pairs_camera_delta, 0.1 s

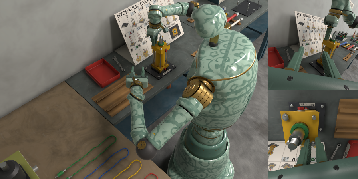R 123 -285 1703, 3 69 73, -54 62 -57, 12. L 19 -110 1516, 5 -71 70, 100 1 -6, 44. Base. Camera 1271, -4 -68 -73

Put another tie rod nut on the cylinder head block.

R: position x=-1 y=+1 z=+1 rotation rx=+0.6 ry=+19.0 rz=+19.9 grip=-12 | L: position x=+0 y=+0 z=+0 rotation rx=+0.0 ry=+0.1 rz=+0.0 | base forward=+0 left=+0 turn_left=+0.0
